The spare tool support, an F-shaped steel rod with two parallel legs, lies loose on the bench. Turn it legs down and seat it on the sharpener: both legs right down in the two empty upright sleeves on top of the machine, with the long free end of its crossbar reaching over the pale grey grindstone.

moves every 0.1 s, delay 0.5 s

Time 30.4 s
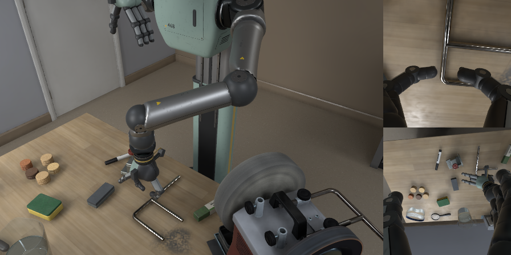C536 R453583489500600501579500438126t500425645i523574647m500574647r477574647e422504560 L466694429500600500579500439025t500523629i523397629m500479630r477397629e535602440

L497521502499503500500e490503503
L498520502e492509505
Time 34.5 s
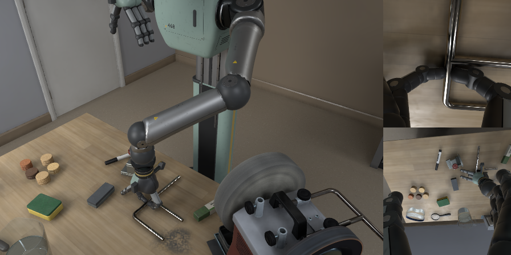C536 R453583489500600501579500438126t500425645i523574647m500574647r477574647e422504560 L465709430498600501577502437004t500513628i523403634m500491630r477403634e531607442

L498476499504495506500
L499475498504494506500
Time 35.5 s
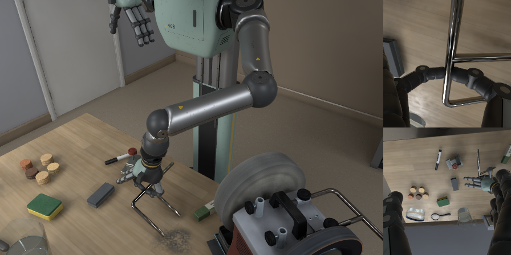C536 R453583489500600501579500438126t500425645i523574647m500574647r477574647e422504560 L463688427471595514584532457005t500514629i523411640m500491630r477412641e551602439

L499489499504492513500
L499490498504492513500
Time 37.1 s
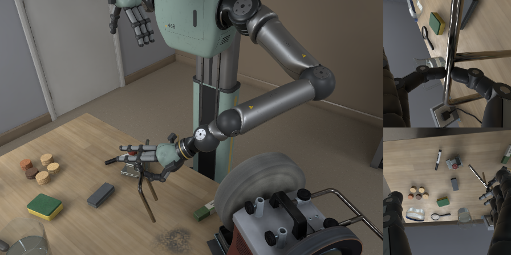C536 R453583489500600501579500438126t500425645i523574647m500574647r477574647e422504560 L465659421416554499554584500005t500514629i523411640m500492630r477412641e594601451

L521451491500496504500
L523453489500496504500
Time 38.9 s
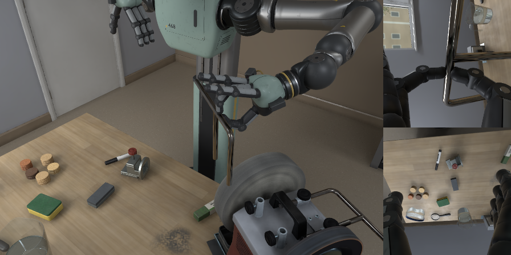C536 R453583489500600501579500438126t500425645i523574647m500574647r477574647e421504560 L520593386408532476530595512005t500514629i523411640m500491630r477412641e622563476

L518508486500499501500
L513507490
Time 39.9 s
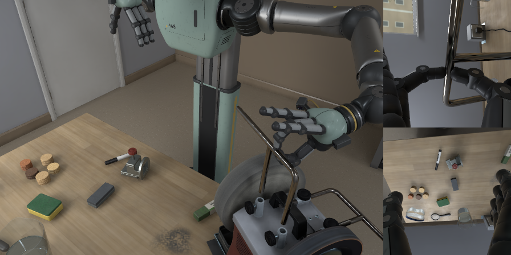C536 R453583489500600501579500438126t500425645i523574647m500574647r477574647e421504561 L543600368408528471525596514005t500514629i523411640m500491630r477412641e620568471

hold
hold
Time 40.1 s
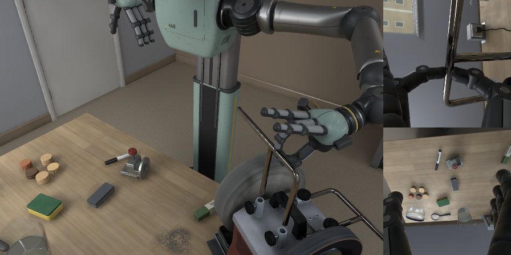C536 R453583489500600501579500438126t500425645i523574647m500574647r477574647e421504561 L543600368408528471525596514005t500514629i523411640m500491630r477412641e620568471

L500497504
hold
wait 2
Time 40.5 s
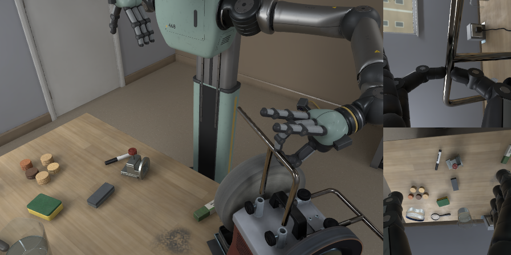C536 R453583489500600501579500438126t500425645i523574647m500574647r477574647e421504561 L543600368408528471525596514005t500514629i523411640m500491630r477412641e620568471

L499498502
L499499502499499500500
L500501503
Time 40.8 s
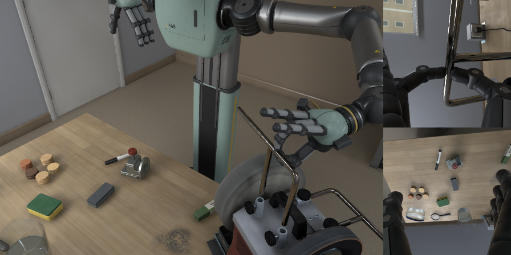C536 R453583489500600501579500438126t500425645i523574647m500574647r477574647e421504561 L543600368408528471525596514005t500514629i523411640m500491630r477412641e620568471

L500501503499499500500
L500502502498499500500
L500503502498499500500
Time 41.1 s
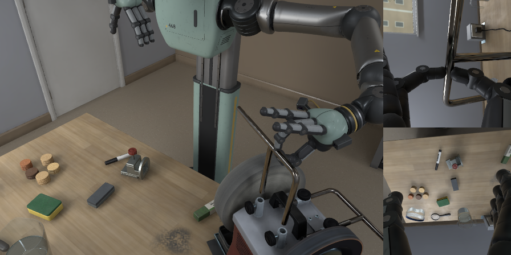C536 R453583489500600501579500438126t500425645i523574647m500574647r477574647e421504561 L542600368408528471525596514005t500514629i523411640m500491630r477412641e620568471

L500503502
L500502503
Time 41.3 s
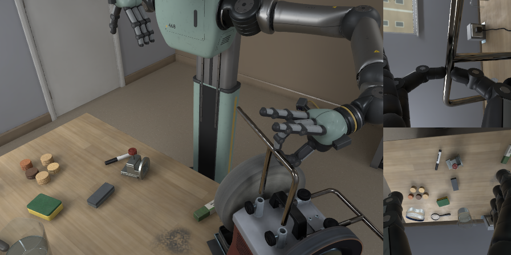C536 R453583489500600501579500438126t500425645i523574647m500574647r477574647e421504561 L542600368409528470525596513005t500514629i523411640m500491630r477412641e620568472

L499501503
L499499502
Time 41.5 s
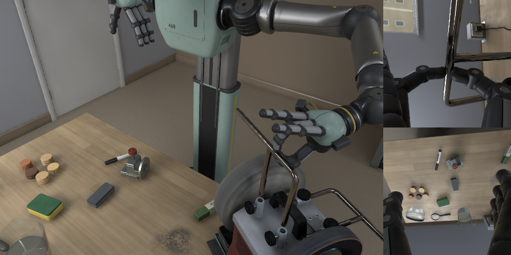C536 R453583489500600501579500438126t500425645i523574647m500574647r477574647e421504561 L542601368409527469524596512005t500514629i523411640m500491630r477412641e620568472

hold
hold
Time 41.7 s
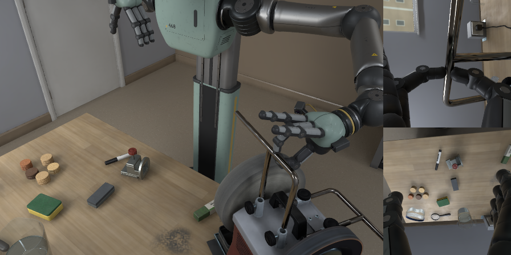C536 R453583489500600501579500438126t500425645i523574647m500574647r477574647e421504561 L542602368409527468524596511005t500514629i523411640m500491630r477412641e620568472

hold
L500498503
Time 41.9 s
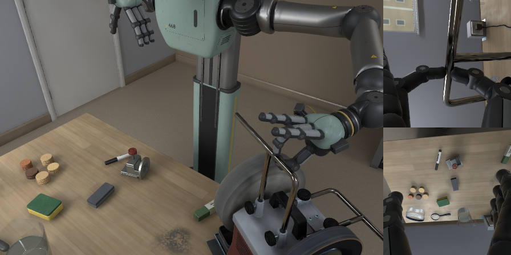C536 R453583489500600501579500438126t500425645i523574647m500574647r477574647e421504561 L542603368409527468524596511005t500514629i523411640m500491630r477412641e620568472

L501499503
L501499502
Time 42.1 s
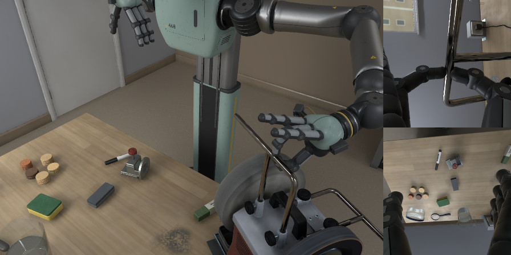C536 R453583489500600501579500438126t500425645i523574647m500574647r477574647e421504561 L542604368409527468524596511005t500514629i523411640m500491630r477412641e620568472

L500499502
L500500502
L500501502
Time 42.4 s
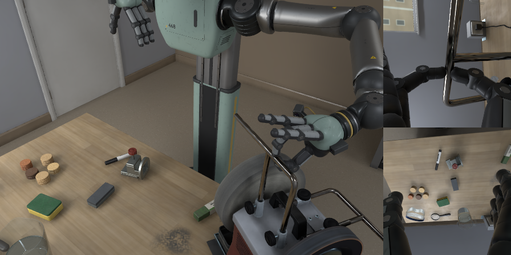C536 R453583489500600501579500438126t500425645i523574647m500574647r477574647e421504561 L542604368409527468524596511005t500514629i523411640m500491630r477412641e620568472

L500501502
L500501503
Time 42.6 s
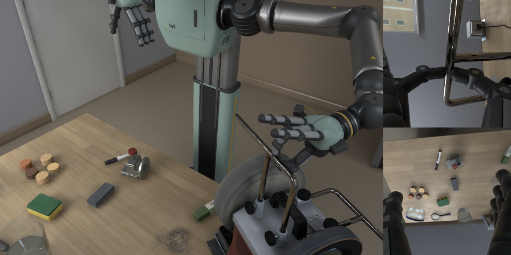C536 R453583489500600501579500438126t500425645i523574647m500574647r477574647e421504561 L542604368409527468524596511005t500514629i523411640m500491630r477412641e620568472

L500501503
L500501502
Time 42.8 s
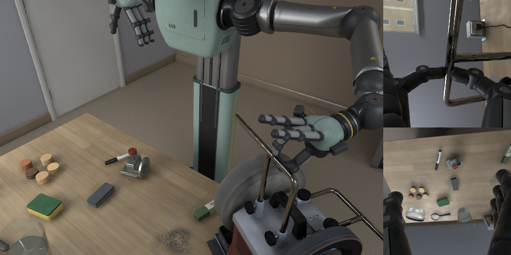C536 R453583489500600501579500438126t500425645i523574647m500574647r477574647e421504561 L542604368409527468524596511005t500514629i523411640m500491630r477412641e620568472

L500501502
L500500502
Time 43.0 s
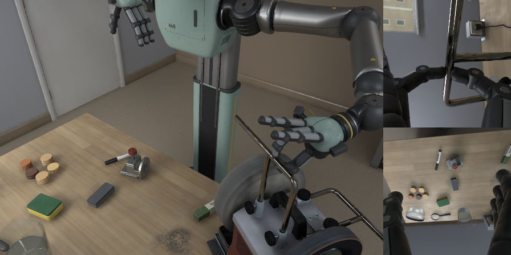C536 R453583489500600501579500438126t500425645i523574647m500574647r477574647e421504561 L542605368409527468524596511005t500514629i523411640m500491630r477412641e620568472

hold
hold
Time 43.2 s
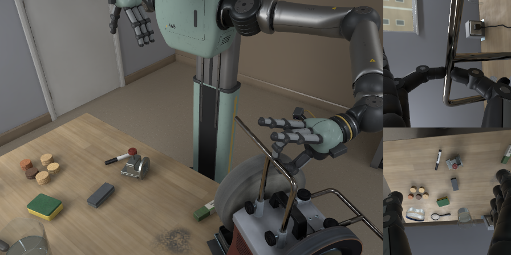C536 R453583489500600501579500438126t500425645i523574647m500574647r477574647e421504561 L542606368409527468524596511005t500514629i523411640m500491630r477412641e620568472

hold
L500500503
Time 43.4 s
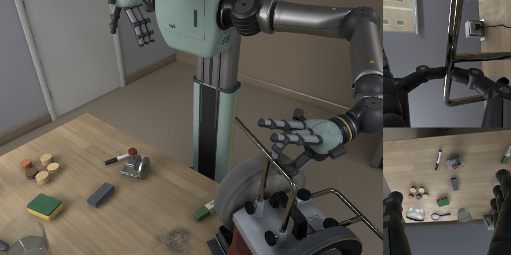C536 R453583489500600501579500438126t500425645i523574647m500574647r477574647e421504561 L542607368409527468524596511005t500514629i523411640m500491630r477412641e620569471

L500504503
L500509502
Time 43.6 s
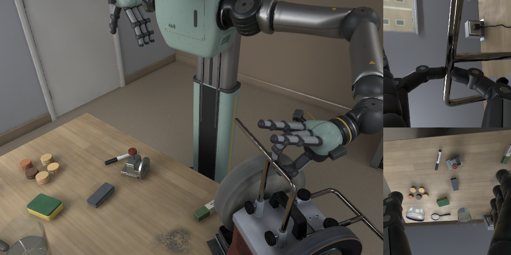C536 R453583489500600501579500438126t500425645i523574647m500574647r477574647e421504561 L542607368409527468524596511005t500514629i523411640m500491630r477412641e620569471

L499512502
L499513502
L500513502
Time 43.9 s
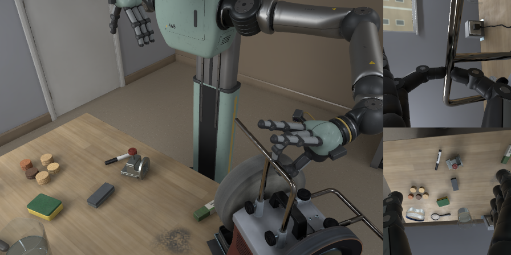C536 R453583489500600501579500438126t500425645i523574647m500574647r477574647e421504561 L542607368409527468524596511005t500514629i523411640m500491630r477412641e620569471

L500510502
L500507503
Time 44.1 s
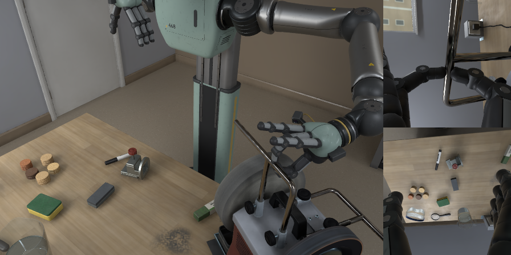C536 R453583489500600501579500438126t500425645i523574647m500574647r477574647e421504561 L543610368409527468524596511005t500514629i523411640m500491630r477412641e620569471

L500504503
L500501502
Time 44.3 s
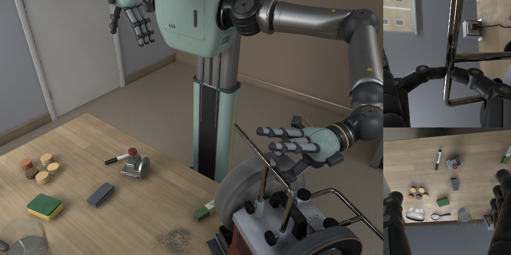C536 R453583489500600501579500438126t500425645i523574647m500574647r477574647e421504561 L542613368409527468524596511005t500514629i523411640m500491630r477412641e619570470

hold
hold
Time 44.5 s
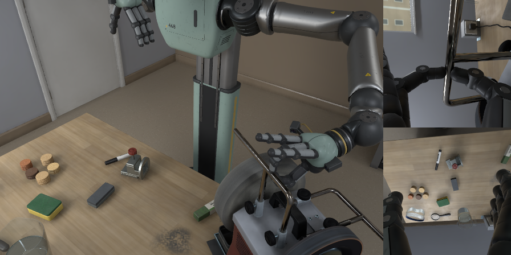C536 R453583489500600501579500438126t500425645i523574647m500574647r477574647e421504561 L542616368409527468524596511005t500514629i523411640m500491630r477412641e619571470

L500502501500500500500t500490493m500516489
Lt500496498m500506497r500499500
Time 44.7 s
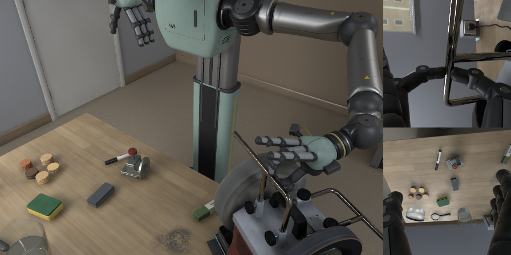C536 R453583489500600501579500438126t500425645i523574647m500574647r477574647e421504561 L542617368409526468524596511005t500514629i523411640m500491630r477412641e619571469

L500501502t500501500m500501500
Lm500499500
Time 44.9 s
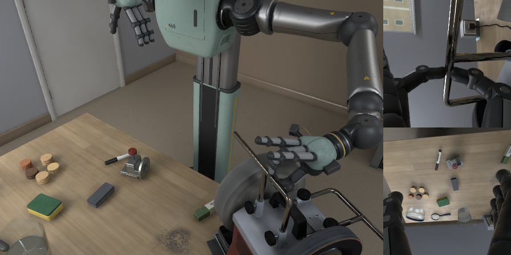C536 R453583489500600501579500438126t500425645i523574647m500574647r477574647e421504561 L542617368409526468524596511005t500514628i523411640m500491630r477412641e619572469

Lt500502501r500500501
Lt500502500
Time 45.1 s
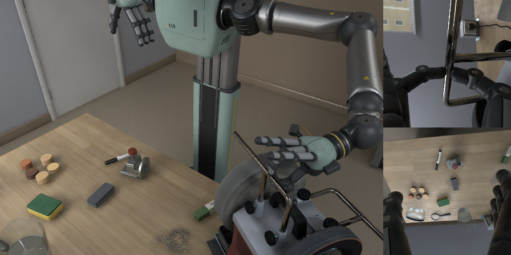C536 R453583489500600501579500438126t500425645i523574647m500574647r477574647e421504560 L542617368409526468524596511005t500513628i523411640m500491630r477412641e619572469

Lt500504500m500498499r500501500
Lt500507500i500496497m500493499r500496497
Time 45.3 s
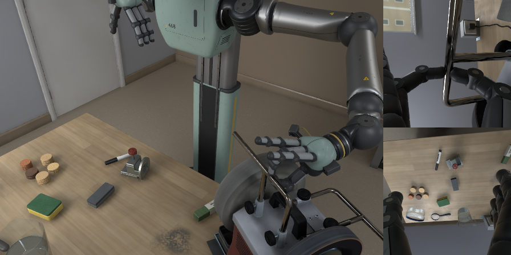C536 R453583489500600501579500438126t500425645i523574647m500574647r477574647e421504560 L542617368409526468524596511006t500514628i523411640m500490631r477413641e619572469

L500499501t500509501i500491493m500488500r500490493
Lt500511501m500486500r500490493
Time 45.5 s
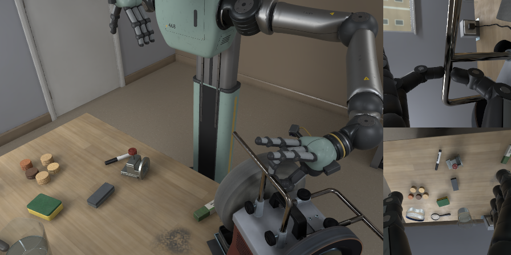C536 R453583489500600501579500438126t500425645i523574647m500574647r477574647e422504560 L542617368409526468524596511008t500514628i523411640m500489631r477412640e619572469

L500498502t500509501i500494495m500491500r500488491
Lt500505501i500495496m500496500r500492493
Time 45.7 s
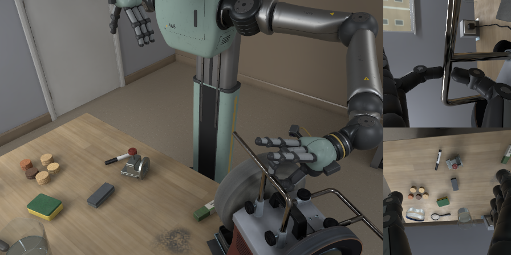C536 R453583489500600501579500438126t500425645i523574647m500574647r477574647e421504560 L542618368409526468524596511012t500516628i523411640m500487630r477415642e619572469

Lt500502500i500491493r500494495
Li500490492r500496496
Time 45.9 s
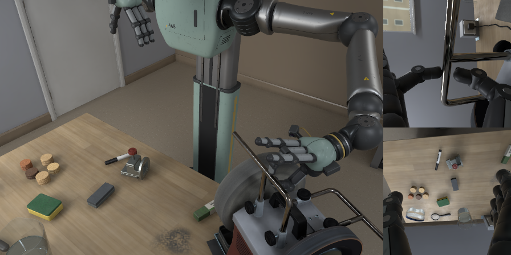C536 R453583489500600501579500438126t500425645i523574647m500574647r477574647e421504560 L542618368409527468524596511020t500520628i523409639m500482630r477412641e619572469

Lr500496496
Li500496496r500496496
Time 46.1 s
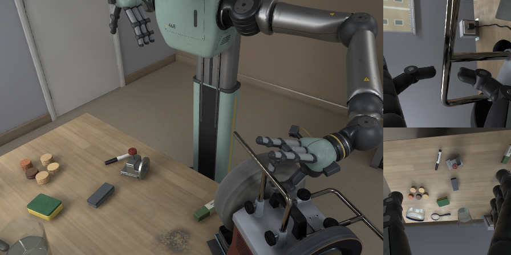C536 R453583489500600501579500438126t500425645i523574647m500574647r477574647e421504560 L542618368409527468524596511035t500527629i523407637m500474630r477403634e619572469

L500498502r500498498
L500497502
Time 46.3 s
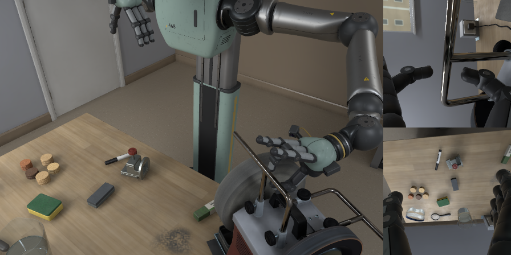C536 R453583489500600501579500438126t500425645i523574647m500574647r477574647e421504561 L542618368409526468524596511036t500528629i523403634m500474630r477402633e619572469

hold
L502497503r500495496
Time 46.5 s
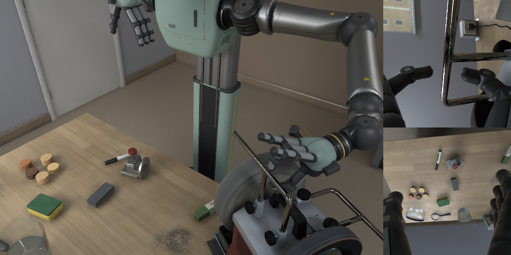C536 R453583489500600501579500438126t500425645i523574647m500574647r477574647e421504561 L542618368409526468524596511036t500528629i523399631m500474630r477401633e619572469

L505496504
L510494505r500496496
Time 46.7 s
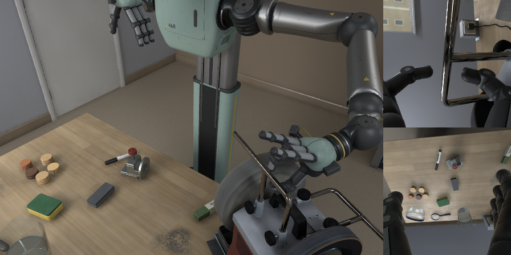C536 R453583489500600501579500438126t500425645i523574647m500574647r477574647e421504561 L542618368409526468524596511036t500528629i523398630m500474630r477402633e619572469

L515493507t500502500m500498500r500497497
L517489510t500505500m500495500r500497497
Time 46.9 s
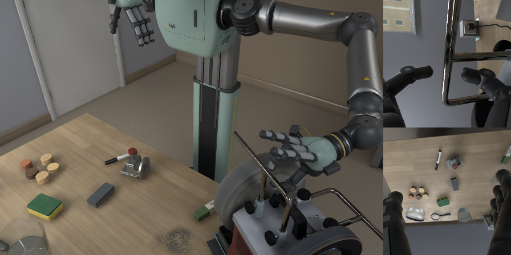C536 R453583489500600501579500438126t500425645i523574647m500574647r477574647e421504560 L543617368409526468524596511036t500528629i523398629m500474630r477402634e619572469

L516483514
L513475517
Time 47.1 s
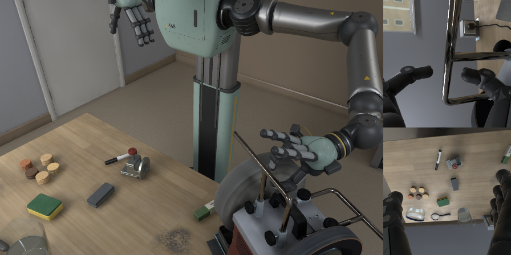C536 R453583489500600501579500438126t500425645i523574647m500574647r477574647e421504560 L544617369409526468524596511036t500528629i523398629m500474630r477400631e619571470

L510469519
L507466520r500496496
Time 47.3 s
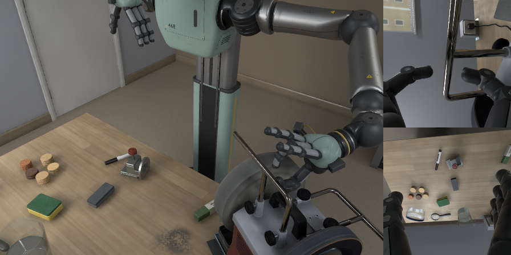C536 R453583489500600501579500438126t500425645i523574647m500574647r477574647e421504560 L547616370409527468524596511037t500528629i523398629m500474630r477401632e620570471

L505469518
L504477513
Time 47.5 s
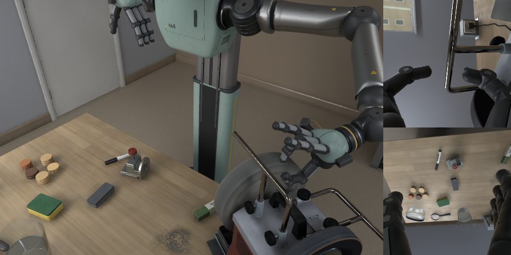C536 R453583489500600501579500438126t500425645i523574647m500574647r477574647e421504560 L551612372409526468524596511043t500531629i523398629m500470630r477400632e622567475

L502486509
L500493505
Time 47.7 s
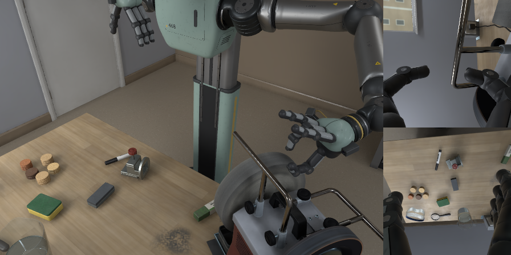C536 R453583489500600501579500438126t500425645i523574647m500574647r477574647e421504561 L553606376409526468524596511045t500532629i523398629m500469630r477400631e624563479

L500497502
hold
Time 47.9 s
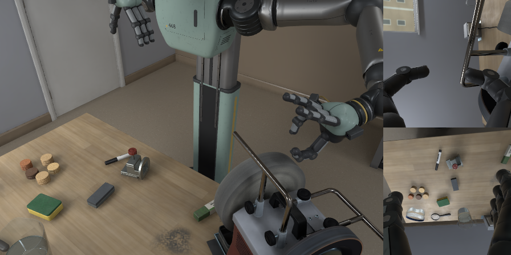C536 R453583489500600501579500438126t500425645i523574647m500574647r477574647e421504560 L554599380409527468524596511046t500533629i523398629m500469630r477400631e626559484

hold
hold
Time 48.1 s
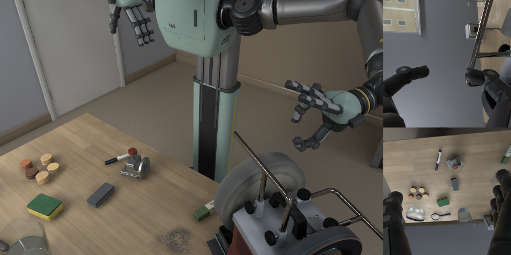C536 R453583489500600501579500438126t500425645i523574647m500574647r477574647e421504560 L555596382409527468524596511046t500533629i523398629m500469630r477400631e627557486

hold
hold
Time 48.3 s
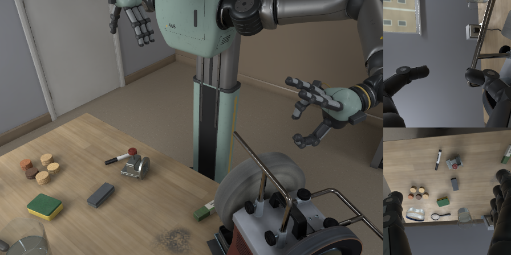C536 R453583489500600501579500438126t500425645i523574647m500574647r477574647e422504560 L555596382409527468524596511046t500533629i523398629m500469630r477400631e627557486

hold
hold
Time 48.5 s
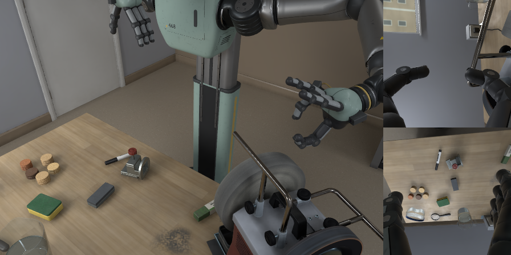C536 R453583489500600501579500438126t500425645i523574647m500574647r477574647e421504560 L555596382409526468524596511046t500533629i523398629m500469630r477400631e627557486

hold
hold
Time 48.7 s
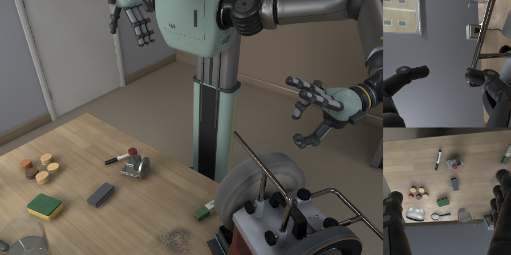C536 R453583489500600501579500438126t500425645i523574647m500574647r477574647e421504560 L555596382409526468524596511046t500533629i523398629m500469630r477400631e627557486

hold
hold
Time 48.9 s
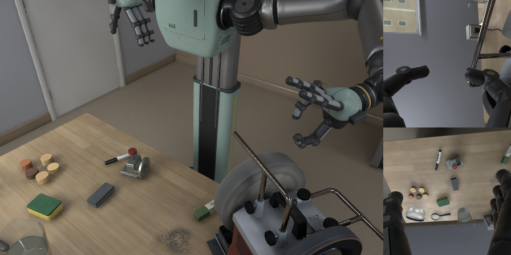C536 R453583489500600501579500438126t500425645i523574647m500574647r477574647e421504560 L555596382409526468524596511046t500533629i523398629m500469630r477400631e627557486

hold
hold
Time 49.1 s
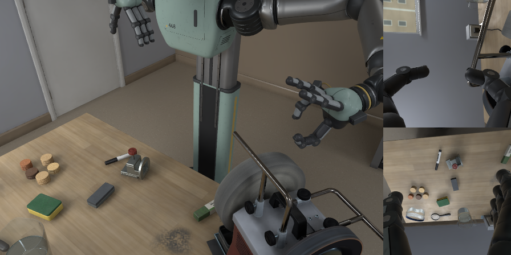C536 R453583489500600501579500438126t500425645i523574647m500574647r477574647e421504560 L555596382409526468524596511046t500533629i523398629m500469630r477400631e627557486

done
